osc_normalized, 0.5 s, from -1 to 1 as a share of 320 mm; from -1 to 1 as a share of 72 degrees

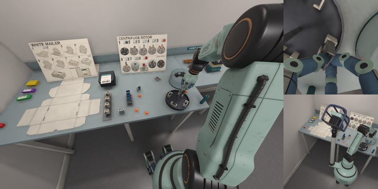R 382 -237 952, -2 3 -100, 57 -82 -4, 0, tips 0 -10 146, 6 4 146, -6 4 146. Base. Head -17 53. Camera 45 188 1477, 57 -18 -80, -29 -96 0

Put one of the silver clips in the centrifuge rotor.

[0.000, 0.000, -0.042, 0.000, 0.000, 0.000, 0.99, 0.000, 0.000, 0.000, 0.000, 0.000, 0.000, 0.000, 0.000, 0.000, 0.000, 0.000, 0.000, 0.000, 0.000]
